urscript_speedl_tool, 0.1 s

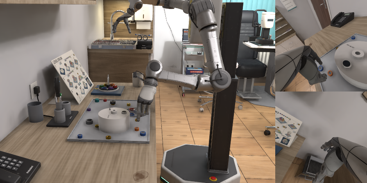R -118 195 2149, 0 100 0, -96 0 27, 104, tips 9 -10 133, 25 112 135, 7 113 135, -11 113 131. L 13 492 1191, -16 99 3, 17 -1 99, 21, tips 14 -25 134, 17 -77 135, 7 -47 80, -11 -43 71. Base. Camera 574, 0 30 95, 100 -1 0

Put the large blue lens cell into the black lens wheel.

speedl(in_tool([0.000, 0.000, 0.000, 0.00, 0.00, 0.00]), a=5) # right
rq_move(0) # right
set_thumb([0.000, 0.000, 0.000]) # right
set_index([0.000, 0.000, 0.000]) # right
set_middle([0.000, 0.000, 0.000]) # right
set_ring([0.000, 0.000, 0.000]) # right
speedl(in_tool([-0.066, -0.106, 0.065, 0.00, 0.00, -0.06]), a=5) # left
rq_move(203) # left
set_thumb([0.000, 0.000, 0.000]) # left
set_index([0.000, 0.000, 0.000]) # left
set_middle([0.000, 0.000, 0.000]) # left
set_ring([0.000, 0.000, 0.000]) # left
set_base([0.000, 0.000, 0.00])
